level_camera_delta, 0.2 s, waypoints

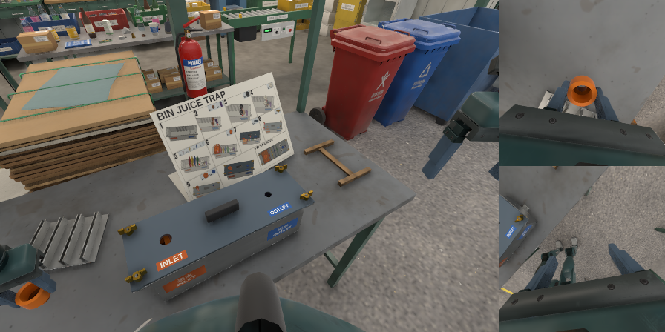R 340 255 256, 1 100 0, 100 -1 -4, 96. L -428 499 154, 0 100 0, -88 0 -48, 46. Base. Camera 573, 0 69 72, 100 0 0

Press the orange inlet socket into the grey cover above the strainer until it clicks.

R500500500 L524455507500500500491 B500500500
